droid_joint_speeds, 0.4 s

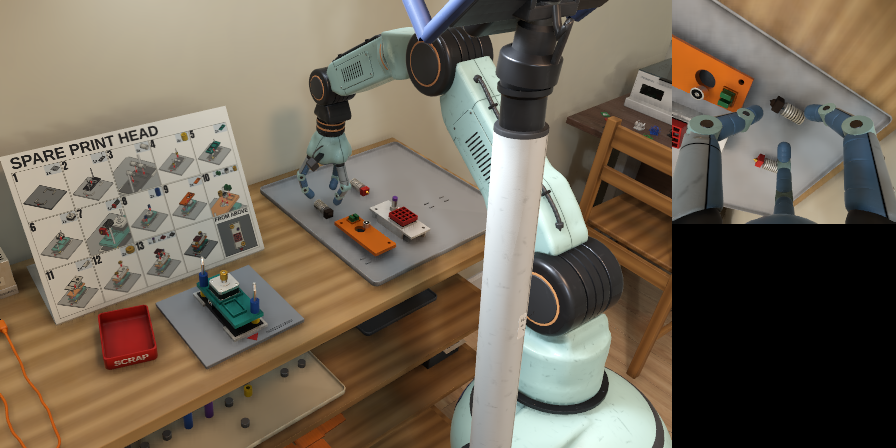R joints 6 37 78 1 56 -5, 570 -58 65, 0 -1 -100, 100 -2 0, 54, tips 0 -35 146, 30 17 147, -30 18 147. Torso joints 251. Base. Camera -354 725 826, 61 -54 -57, -63 -77 6

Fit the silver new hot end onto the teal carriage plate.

[0.28, 0.06, -0.27, 0.06, 0.21, -0.14, 0.62, 0.000, 0.000, 0.000, 0.000, 0.000, 0.000, 0.000, 0.000, 0.000, 0.000, 0.000, 0.000, 0.000]
